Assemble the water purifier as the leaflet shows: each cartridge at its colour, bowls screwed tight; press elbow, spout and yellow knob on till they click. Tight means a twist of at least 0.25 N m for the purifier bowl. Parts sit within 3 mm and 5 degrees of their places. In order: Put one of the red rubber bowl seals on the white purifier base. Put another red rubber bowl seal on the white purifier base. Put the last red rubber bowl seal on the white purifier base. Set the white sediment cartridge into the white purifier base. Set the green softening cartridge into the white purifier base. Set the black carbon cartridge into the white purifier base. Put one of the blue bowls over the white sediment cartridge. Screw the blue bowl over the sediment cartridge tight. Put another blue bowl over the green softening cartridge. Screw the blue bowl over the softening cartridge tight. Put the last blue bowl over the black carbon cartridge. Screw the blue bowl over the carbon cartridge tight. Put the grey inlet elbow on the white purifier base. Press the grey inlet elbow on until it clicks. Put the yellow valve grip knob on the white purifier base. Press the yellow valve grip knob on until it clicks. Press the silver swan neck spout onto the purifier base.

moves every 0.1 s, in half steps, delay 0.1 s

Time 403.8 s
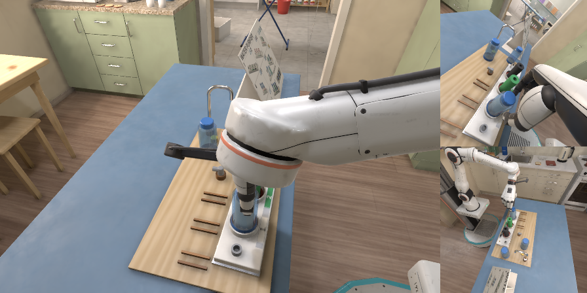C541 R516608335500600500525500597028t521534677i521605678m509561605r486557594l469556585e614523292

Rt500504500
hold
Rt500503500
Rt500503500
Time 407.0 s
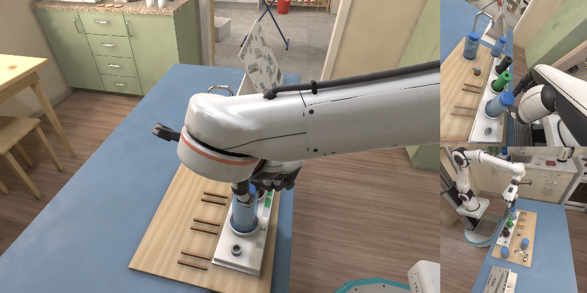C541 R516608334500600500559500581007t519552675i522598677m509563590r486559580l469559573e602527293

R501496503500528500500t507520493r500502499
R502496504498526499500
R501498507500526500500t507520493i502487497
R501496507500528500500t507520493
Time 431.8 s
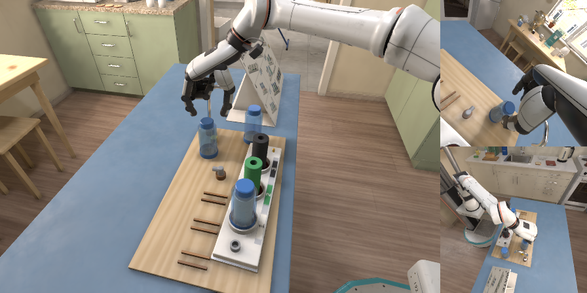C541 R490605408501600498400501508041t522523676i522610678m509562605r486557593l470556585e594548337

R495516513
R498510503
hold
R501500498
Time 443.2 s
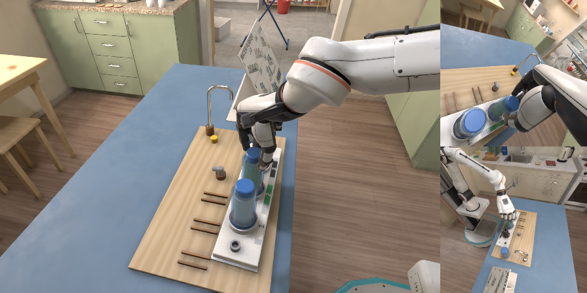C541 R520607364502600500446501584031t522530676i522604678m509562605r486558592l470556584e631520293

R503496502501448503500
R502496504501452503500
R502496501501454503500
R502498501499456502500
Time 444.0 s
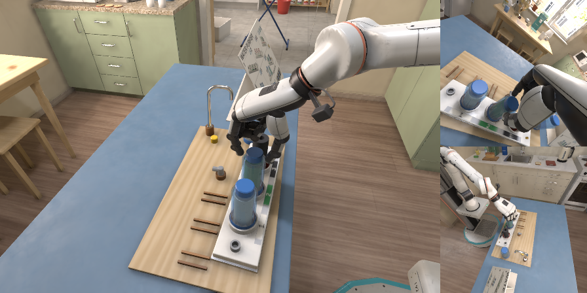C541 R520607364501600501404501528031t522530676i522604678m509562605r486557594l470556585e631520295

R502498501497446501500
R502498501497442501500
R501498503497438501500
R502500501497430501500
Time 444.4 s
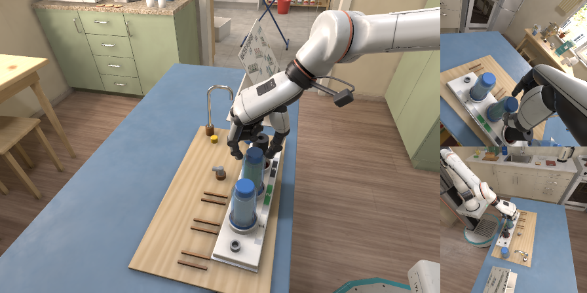C541 R520607364501600501401501484031t522530676i522604678m509561605r486557594l470556585e625522303

R502500501498422499500
R500498500497418498500
R500498500497418498500
R501500503497418498500
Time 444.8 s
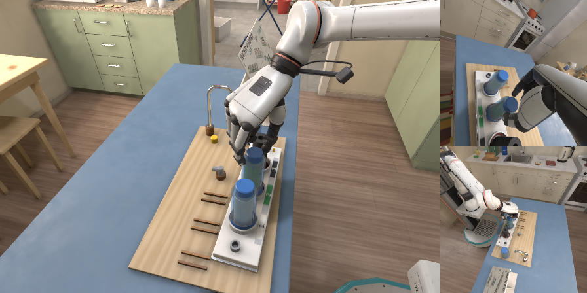C541 R520607364499600502429501430031t522530676i522604678m509561605r486557594l470556585e612528317

R502500501498420496500
R500500500498434496500
R500500500498466496500
hold
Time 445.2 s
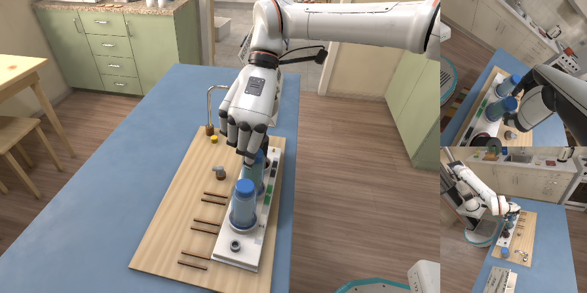C541 R520607365499600501467500406031t522530676i522604678m509561605r486557594l470556585e602536325

hold
R501498498499500497500
hold
hold
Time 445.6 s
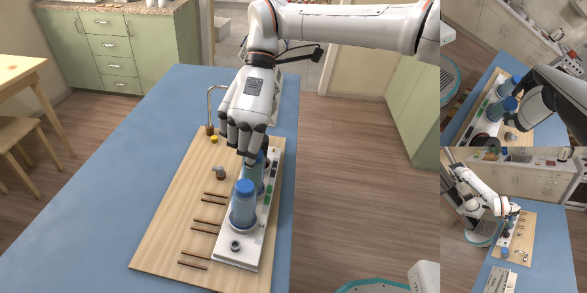C541 R520607364500600500467500405031t522530676i522604678m509561605r486557594l470556585e601537326

Rt500504500i500495500
Ri500494500
Ri500494500
Rt499503500i499494499
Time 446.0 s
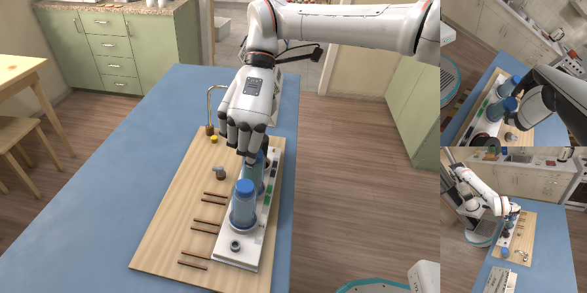C541 R520607364500600500467500406025t522534676i522598678m509561605r486557594l470556585e601537326

Rt499503500i499494499
Rt500503500i500495500
Rt500501500i500498500
Rt500505499i501494499m500500498r500500498l500500498
Rt501510498i502489497m500500495r500500496l501500496
Rt501511498i502489497r500500496
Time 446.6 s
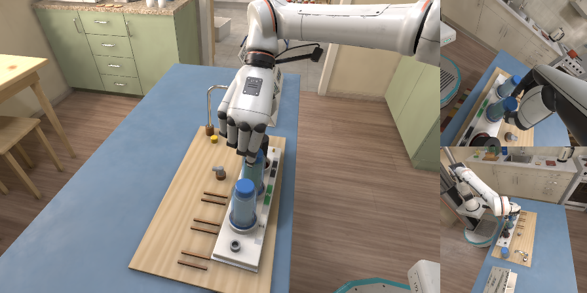C541 R520607364501600500467500406021t522536676i522595678m509562604r486557592l470556583e600537326

R503498499500512500500t500513498i501487497m500500495r500500496l501501496
R503498499500542500500i501488497m500500496r500500496l501501496
R503498499502568501500t502512497m500500496r500500496
R503498499501580503500m500500496r499501496l500501497
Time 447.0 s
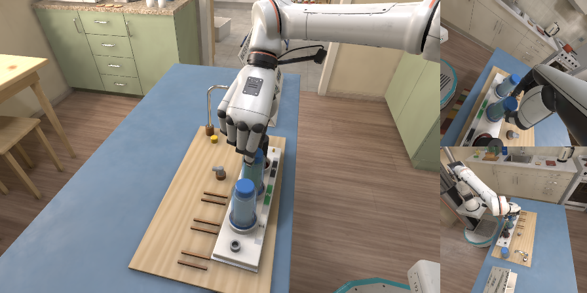C541 R520607365502600500448501414020t520537677i522594678m509562597r486557587l471557578e607532322

R503498499501584503500m500500496r499501496l500501497
R504498498502586504500m500500496r500501496l500501497
R504498498502584504500m500501496r500501497l500501497
R504498498502578504500
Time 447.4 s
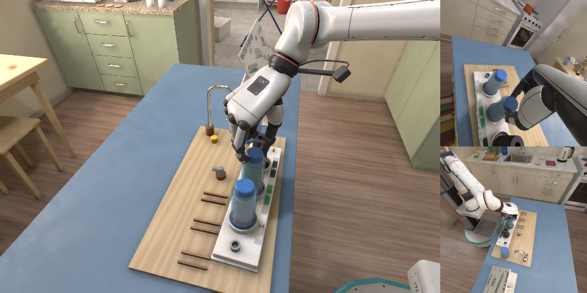C541 R520607365502600499408502462020t521537676i522594678m509562592r486558582l470558574e620523308

R502498497502570504500m500502498r499502499l500501498
R502496497504564505500
R503498495503558502500t503512498r499502499
R502498497502552501500
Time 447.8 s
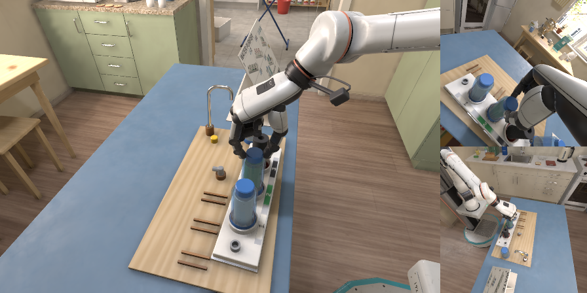C541 R520607365501600499401501513021t521537676i522594678m509564589r486560580l469559572e629520298

R502496497502548501500
R500498496503546499500
R500498496503546499500
R500498496502546501500
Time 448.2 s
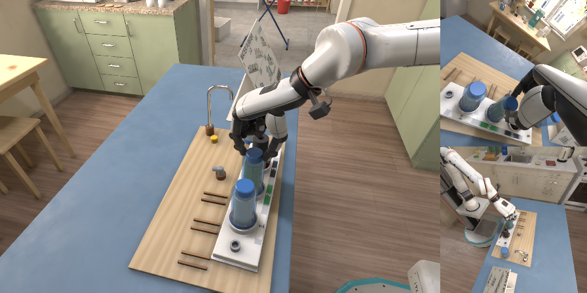C541 R520607365501600499412501548021t521537676i522595678m509564589r485560580l469559572e633520293

R500498496502546501500
R500498496503548499500
R500498496501550498500
R499498497501554498500
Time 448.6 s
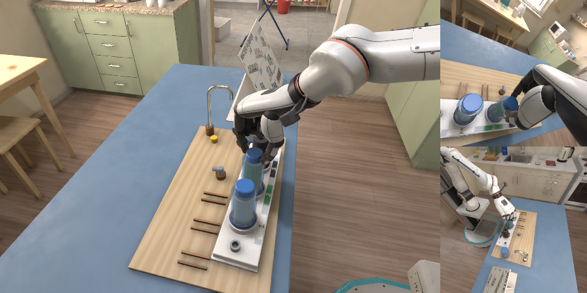C541 R520607365500600499435501576020t520538676i521595678m509564589r485560580l469559572e633519292

R499498497501560498500
R498498496501572498500
R498498496501584498500
R498498496501592498500
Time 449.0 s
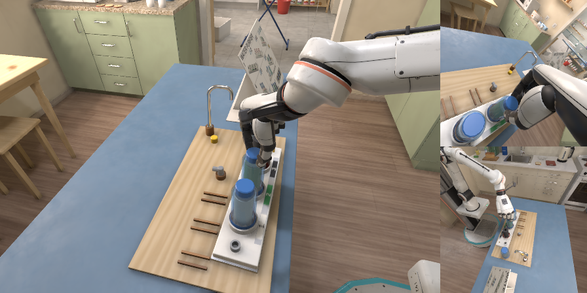C541 R520607365500600499480501598020t521538676i521595678m509564589r485560580l469559572e624521295

R498496499501594498500
R497496498499594497500t504511498r500501499
R497496498499588497500
R498496499499584497500
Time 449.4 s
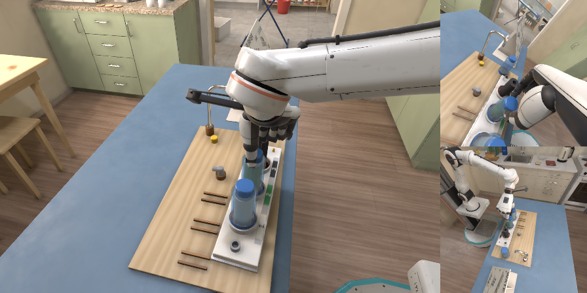C541 R520607364499600500548500588021t521538676i521595678m509564589r485561579l469559572e604527301

R498496499499582497500
R497496501498578499500
R497496501498576499500
R500496500498552499500
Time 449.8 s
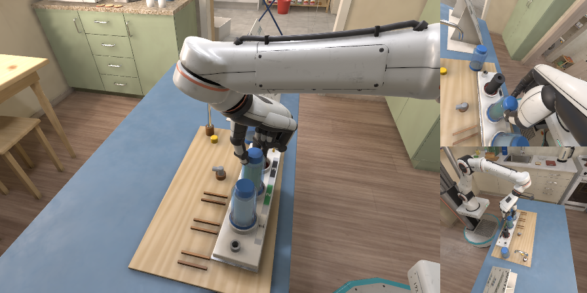C541 R520607364500600501590500544020t521538677i521596678m509564589r486561579l469559572e588538309

hold
R500496500498504499500
hold
hold
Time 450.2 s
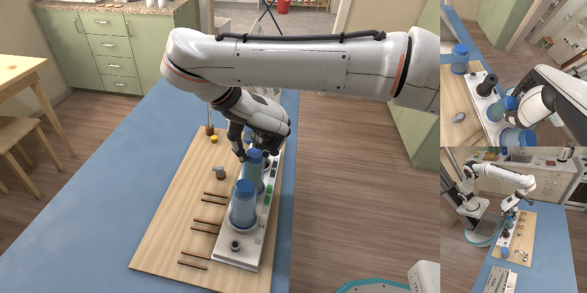C541 R520607364501600500596499529020t522539677i521596678m509564589r486561579l469559572e586541311

R503498499
hold
hold
R500498500
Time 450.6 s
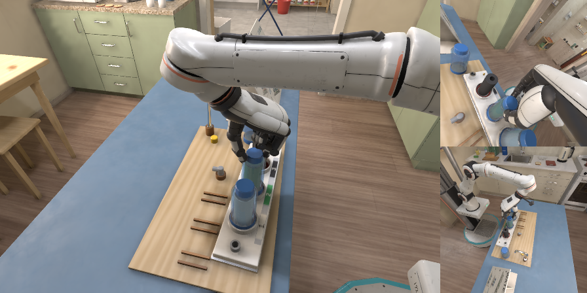C541 R520607364501600500596499529020t523538677i521596678m509564589r486561579l469559572e586540311

hold
R503498499
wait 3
R500498500500504500500t501506498i501492498l499500500
R499496502500508500500t500501500i500499500r501500500
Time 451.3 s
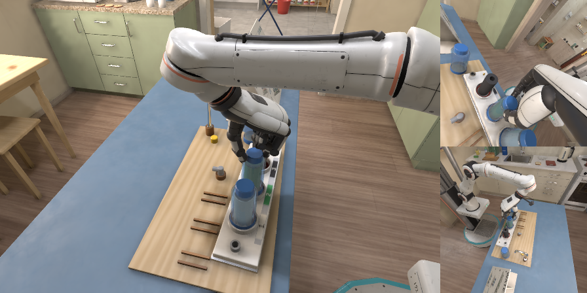C541 R520607364501600500596499528020t523538676i521596678m509564589r486561579l468559572e585541311

R499496502500502500500t500499500i500501500
R502498501500490500500t501498500i500501500
R503500499500464500500t501498500i501501500
R503498499500438500500t500497500i500501500r499500500l501500500
